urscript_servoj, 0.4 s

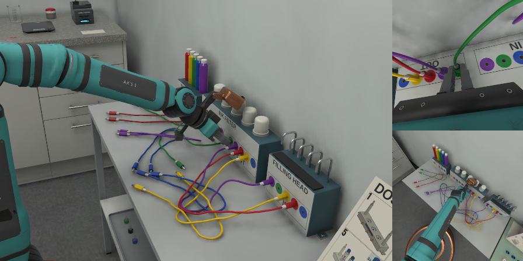R joints -17 -4 121 -28 20 36, 711 164 68, 71 5 -70, -7 100 0, 13. Camera 240 -906 710, 29 84 -46, 95 -32 2
servoj([-0.2999, -0.0707, 2.1151, -0.4851, 0.3509, 0.6219])
rq_move(224)

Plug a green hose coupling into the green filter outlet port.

servoj([-0.3003, -0.0730, 2.1158, -0.4830, 0.3535, 0.6196])
rq_move(190)
